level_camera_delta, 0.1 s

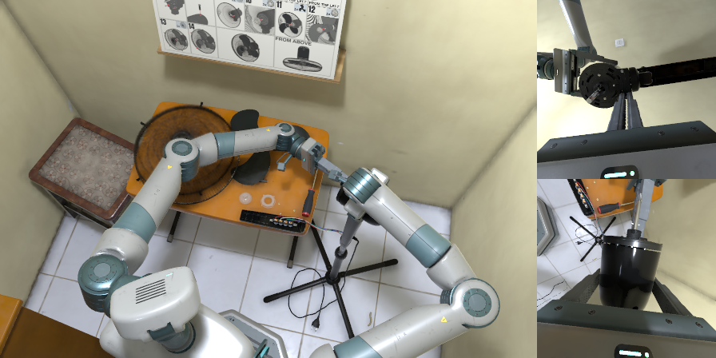R 251 1276 544, 25 94 25, 61 -35 71, 106. L 199 1328 630, 74 -6 -67, 6 100 -3, 5. Base. Camera 2259, -3 90 44, 100 3 0

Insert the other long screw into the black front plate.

R501498501500500499490 L505499495500500500501 B500500500
